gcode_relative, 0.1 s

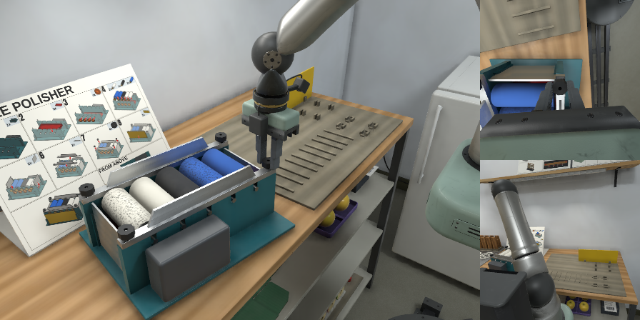R 431 316 973, 0 0 -100, -99 11 0, 25. Base. Camera 34 918 1408, 53 -67 -52, -79 -62 0

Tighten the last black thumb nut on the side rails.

G91 G1 X0.0 Y0.0 Z0.0 A0.0 B0.0 C0.0 S40.3
